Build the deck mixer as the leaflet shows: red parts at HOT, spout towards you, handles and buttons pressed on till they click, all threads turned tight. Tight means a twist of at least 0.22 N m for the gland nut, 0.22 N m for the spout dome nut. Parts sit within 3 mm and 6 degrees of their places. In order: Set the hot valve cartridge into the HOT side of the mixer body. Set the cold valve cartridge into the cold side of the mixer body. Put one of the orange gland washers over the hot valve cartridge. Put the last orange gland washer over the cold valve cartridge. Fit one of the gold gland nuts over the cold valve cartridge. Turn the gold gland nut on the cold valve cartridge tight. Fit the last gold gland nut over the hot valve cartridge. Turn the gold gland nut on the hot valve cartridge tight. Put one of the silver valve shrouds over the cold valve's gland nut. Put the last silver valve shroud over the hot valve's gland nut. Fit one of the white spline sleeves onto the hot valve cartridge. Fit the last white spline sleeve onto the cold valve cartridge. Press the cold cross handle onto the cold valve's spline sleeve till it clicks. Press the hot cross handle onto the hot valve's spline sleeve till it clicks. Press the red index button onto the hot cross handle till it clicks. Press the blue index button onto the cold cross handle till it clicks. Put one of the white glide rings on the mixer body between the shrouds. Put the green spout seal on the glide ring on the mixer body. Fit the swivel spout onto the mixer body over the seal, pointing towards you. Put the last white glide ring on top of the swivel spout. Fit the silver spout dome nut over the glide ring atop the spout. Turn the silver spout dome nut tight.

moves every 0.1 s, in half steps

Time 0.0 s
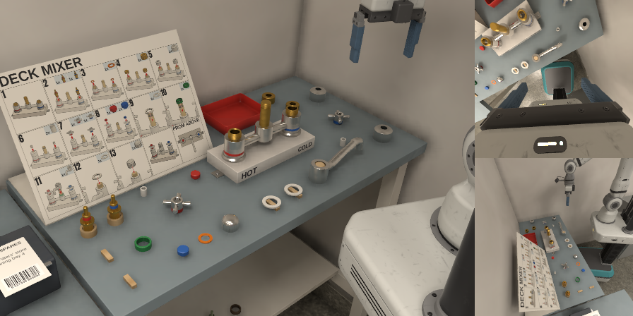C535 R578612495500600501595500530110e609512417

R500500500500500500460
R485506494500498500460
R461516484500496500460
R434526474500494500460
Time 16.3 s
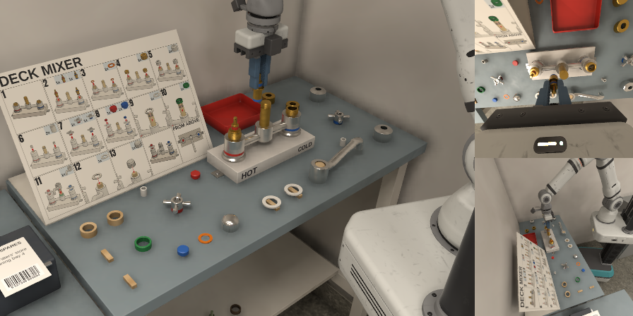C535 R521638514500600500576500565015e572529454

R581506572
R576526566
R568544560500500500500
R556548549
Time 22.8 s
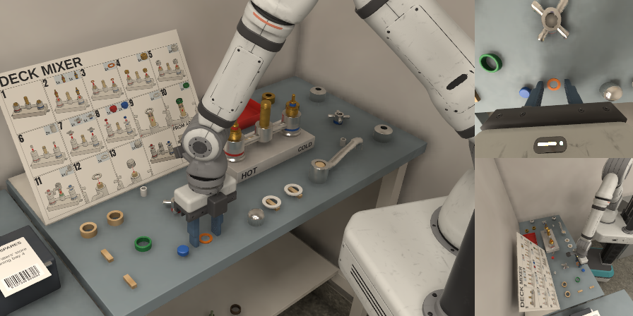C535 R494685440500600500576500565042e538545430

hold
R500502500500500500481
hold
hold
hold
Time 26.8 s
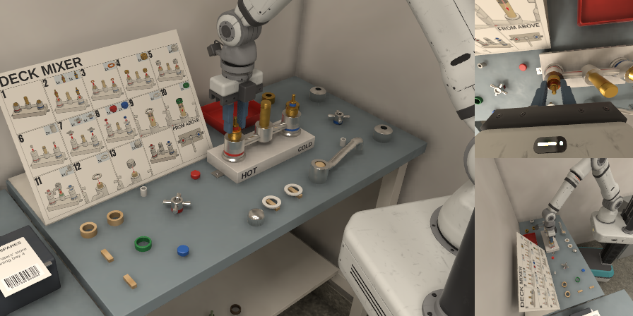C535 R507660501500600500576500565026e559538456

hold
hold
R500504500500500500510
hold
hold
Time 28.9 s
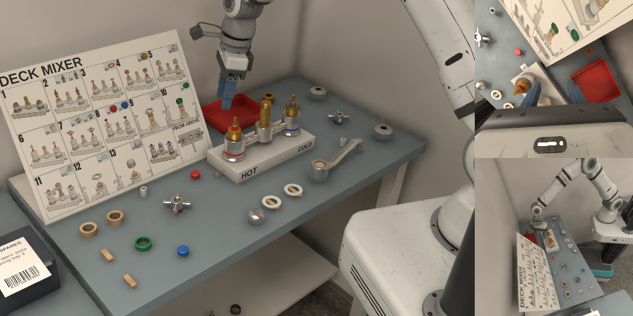C535 R500655522485599495473501596053e561543466

R473536543497424512500
R468540548498436510500
R460546554496450507500
R448554559497472503500
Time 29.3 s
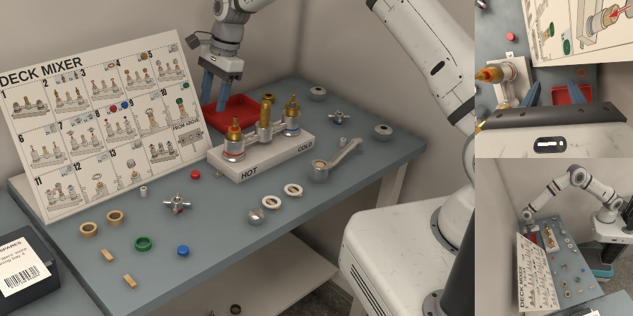C535 R492664532483598485436501576053e555558477

R443558562500490502500
R446552553
R455544542
R469542527
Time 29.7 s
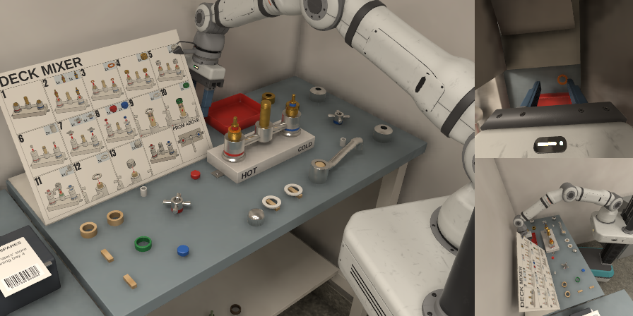C535 R483673542484597485434501575053e548581485

R480540514
R490526506
hold
hold
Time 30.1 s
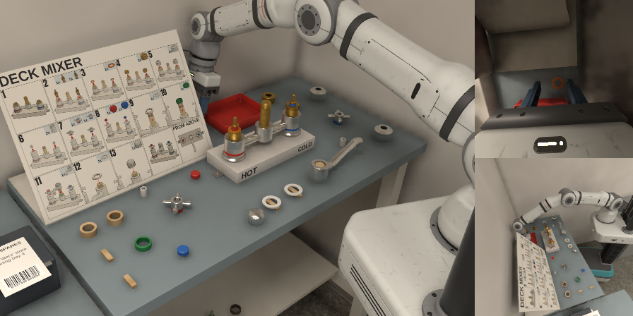C535 R480679544483597485434500575053e546588487

hold
R499516498
R497532497
R496534499
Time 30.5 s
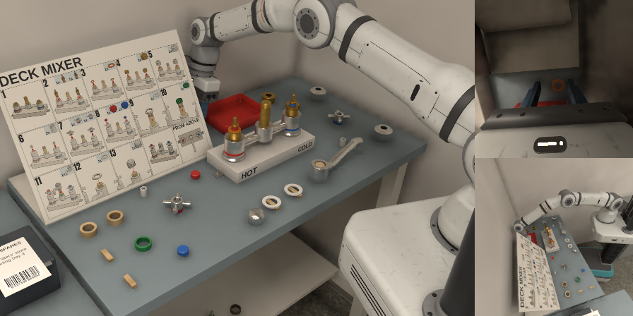C535 R480683544483597485434500575053e546590487

R500524500
R502512500
hold
hold
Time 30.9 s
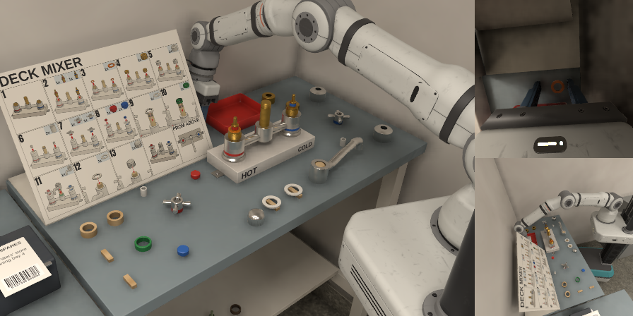C535 R480685544483597486434500575053e546592487

R500504498500500500470
hold
R500504500
hold
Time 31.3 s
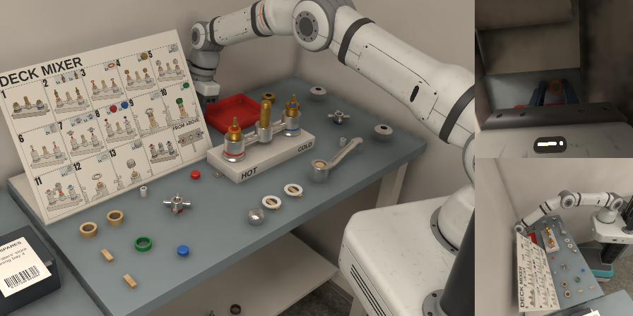C535 R480685544483597486434499575029e546592487

hold
hold
R500504500498500500495
hold
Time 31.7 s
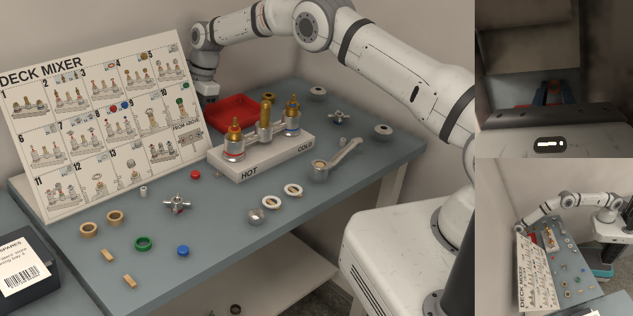C535 R480685544483597485434500576026e546592487

hold
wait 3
R502484499
R503462497500502500500
R515438487500512500500
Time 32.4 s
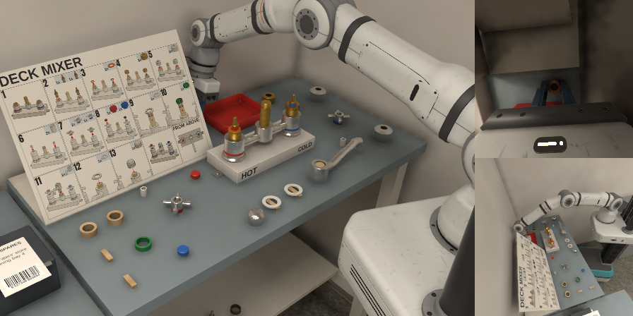C535 R480682544483597485435500576026e546589487

R531430475500526498500
R553432460500540498500
R573440448500548500500
R586444445500552500500
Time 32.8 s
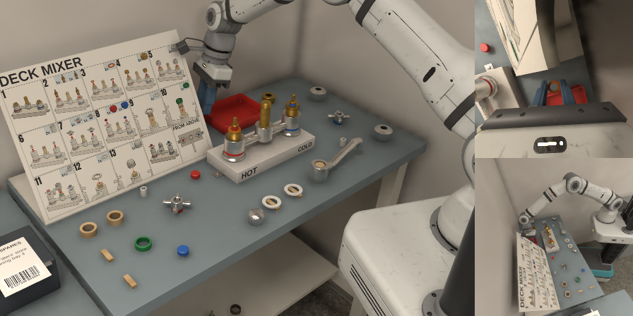C535 R490668536479597491457499590026e553564480

R591446448499552498500
R594448459499552498500
R597448472499552498500
R602448486498552500500
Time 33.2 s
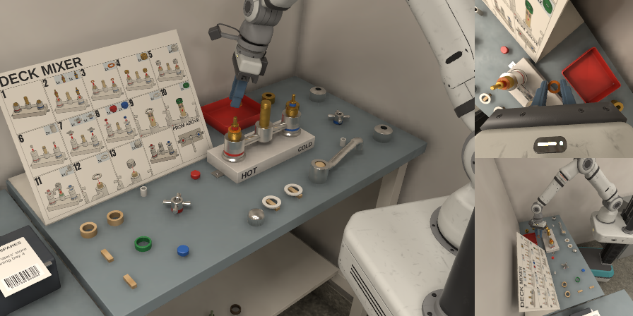C535 R509657528477597499493499600026e567542470

R604448497498552500500
R603454507499552498500
R601464515499550498500
R588484520500544498500
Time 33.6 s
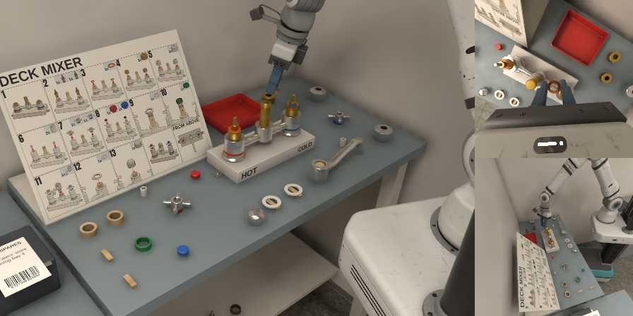C535 R528648528478597506526500596026e580531463

R572502518500534498500
R541512510500518498500
R516512504
hold
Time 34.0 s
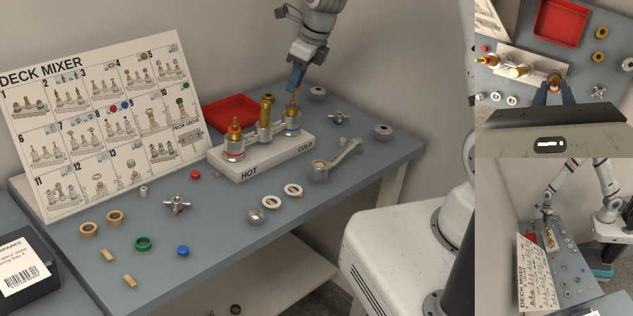C535 R541648531480597510545500589026e584529463

R498502500500500500500
R500500500
hold
R500502500
R498516500
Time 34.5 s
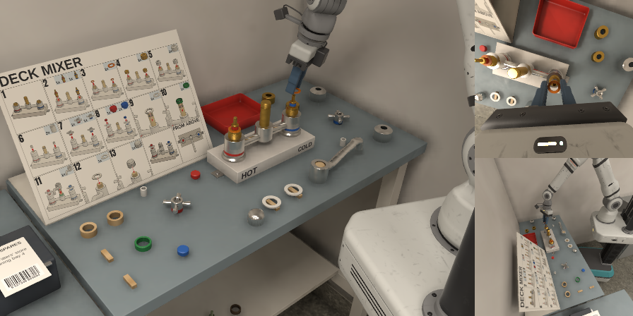C535 R541649531480597510545500589026e584529463

R498530500
R498532500
R500524500
R500516500
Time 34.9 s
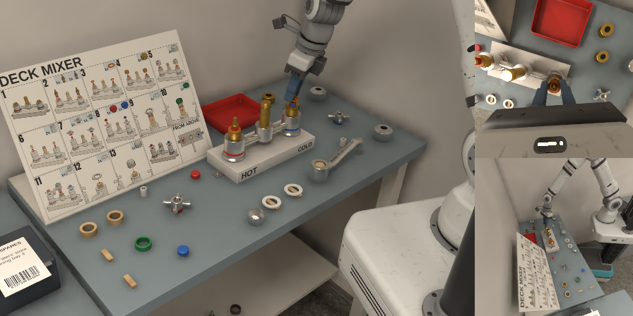C535 R540655531480597510545500589026e582532466

R500514500
R500520500
R500524498
R500516498
